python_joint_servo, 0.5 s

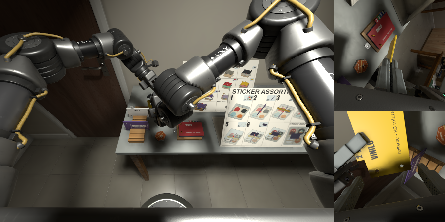R joints 111 -3 -109 125 -67 -41 -78, 479 57 211, 63 38 -68, -63 -27 -73, 99. L joints 98 16 -103 72 -54 51 109, 553 22 212, -38 -62 -69, -63 -38 68, 2. Torso joints 776. Base. Head 0 50. Camera 127 1 617, 64 0 -77, 0 -100 0
right.servo_j([1.929, -0.048, -1.897, 2.189, -1.172, -0.717, -1.362])
right.gripper.move(0.099)
left.servo_j([1.703, 0.288, -1.806, 1.250, -0.948, 0.887, 1.903])
left.gripper.move(0.002)
torso.move(0.776)
base.move(0.000, 0.000, 0.000)
head.move(0.002, 0.872)

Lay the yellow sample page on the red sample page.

right.servo_j([1.870, -0.036, -1.914, 2.132, -1.128, -0.765, -1.452])
left.servo_j([1.703, 0.288, -1.805, 1.251, -0.948, 0.886, 1.904])
left.gripper.move(0.000)
